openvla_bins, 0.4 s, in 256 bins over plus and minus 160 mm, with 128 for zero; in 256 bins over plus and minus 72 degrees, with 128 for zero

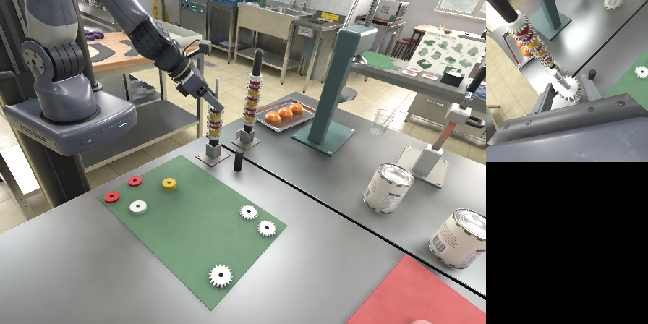R -75 -168 735, 59 48 65, 32 60 -73, 54. Base. Camera 512, 11 -79 -61

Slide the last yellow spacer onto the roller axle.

125 127 127 128 128 128 143 128 128 128
